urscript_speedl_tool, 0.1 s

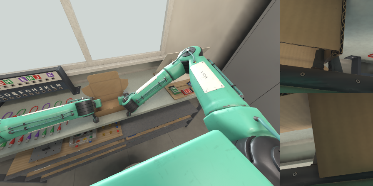R -115 509 485, -31 49 81, -94 -1 -35, 2. L -311 512 408, -24 69 68, -94 0 -33, 9. Base. Head -20 45. Camera 1356, 0 71 71, 100 0 0

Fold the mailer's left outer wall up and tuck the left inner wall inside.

speedl(in_tool([0.000, 0.000, 0.000, 0.00, 0.00, 0.00]), a=5) # right
rq_move(255) # right
speedl(in_tool([0.045, -0.003, 0.032, -0.02, -0.16, 0.02]), a=5) # left
rq_move(245) # left
set_base([0.000, 0.000, 0.00])
set_head([0.00, 0.00])
